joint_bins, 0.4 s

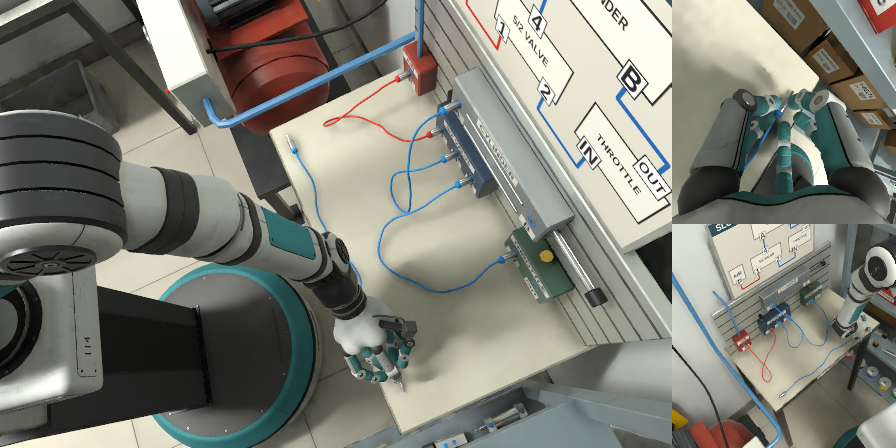R joints 0 54 113 86 -41 89, 552 -168 35, 21 -66 -72, -97 -8 -21, 25, tips 0 -20 147, 20 -7 147, 12 16 147, -12 17 147, -20 -6 147. Torso joints 780. Camera 594 -171 884, -8 31 -95, 96 -23 -16

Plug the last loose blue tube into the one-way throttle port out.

130 135 123 124 128 131 31 128 132 128 125 129 128 126 125 128 130 125 128 131 128 128 128
